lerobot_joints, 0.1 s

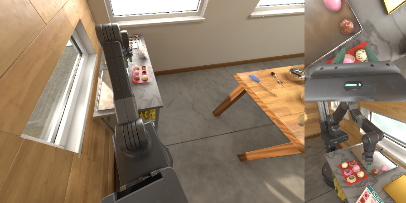R joints 6 66 40 0 74 -55, 754 -139 88, 0 0 -100, 76 -66 0, 62. Torso joints 462. Base. Camera -101 -27 692, 52 -21 -83, -37 -93 0
{"j1.pos": 6.0, "j2.pos": 66.0, "j3.pos": 40.5, "j4.pos": 0.0, "j5.pos": 73.6, "j6.pos": -55.1, "grip.pos": 56, "t1.pos": 462.3, "forward.pos": 0.0, "left.pos": 0.0, "turn_left.pos": 0.0}

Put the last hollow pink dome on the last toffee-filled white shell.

{"j1.pos": 3.1, "j2.pos": 66.7, "j3.pos": 39.0, "j4.pos": 0.1, "j5.pos": 74.5, "j6.pos": -43.2, "grip.pos": 56, "t1.pos": 462.3, "forward.pos": 0.0, "left.pos": -0.1, "turn_left.pos": 0.0}
